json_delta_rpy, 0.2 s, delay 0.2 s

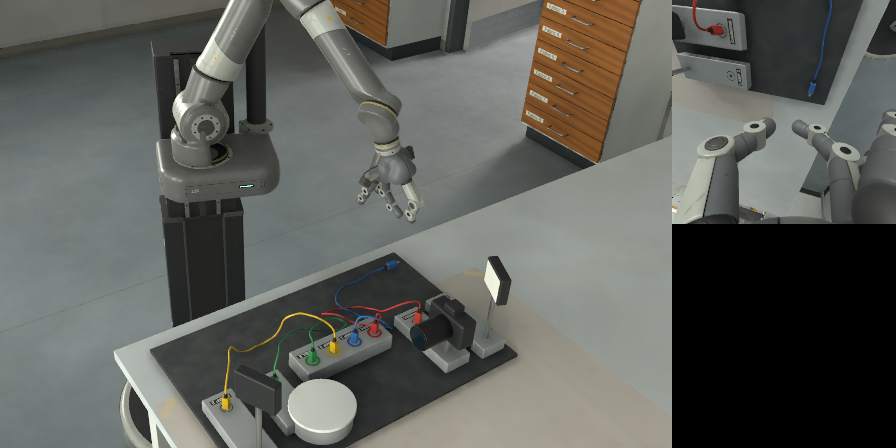R 315 452 206, 10 26 -96, -90 -39 -20, 21, tips 0 -23 176, 30 124 157, 0 21 178, -30 124 158. Base. Camera 1839 -154 1285, -79 23 -57, 25 97 4

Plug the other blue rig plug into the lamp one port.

{"arm": {"position": {"x": -8.9, "y": -6.0, "z": -26.7}, "rotation": {"roll": 4.5, "pitch": 4.3, "yaw": -1.3}}}
